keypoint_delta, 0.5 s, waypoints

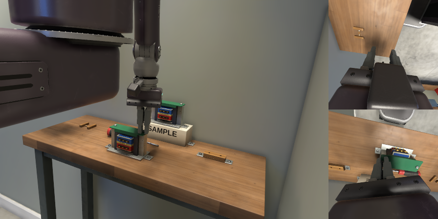R -45 232 613, 0 100 0, -100 0 7, 8. L -331 175 730, -1 100 0, -42 -1 -91, 43. Base. Camera 323, 2 27 96, 100 -7 0

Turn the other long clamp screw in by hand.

R500500499478500483522500517 L500500500500500500500500500 B500500500
